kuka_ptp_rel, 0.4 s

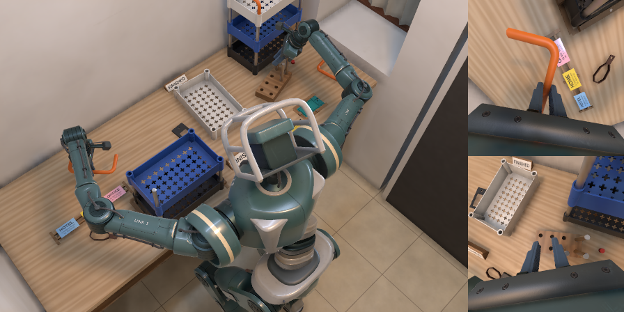R joints 52 76 -34 76 96 -83 -39, 500 -513 908, 40 29 -87, 57 -82 -1, 24. L joints 91 38 -92 60 92 -90 -111, 591 310 852, -1 -1 -100, -73 68 0, 13. Torso joints 281. Base. Camera -396 547 2317, 40 -37 -84, -67 -74 1

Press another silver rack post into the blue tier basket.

R: PTP_REL {A1 3.42, A2 -1.51, A3 -5.99, A4 -9.05, A5 0.10, A6 3.22, A7 -4.80}
L: PTP_REL {A1 0.32, A2 0.01, A3 0.07, A4 0.02, A5 0.08, A6 -0.35, A7 0.01}
L: GRIP(0.0)
SET_torso({t1 -3.3})
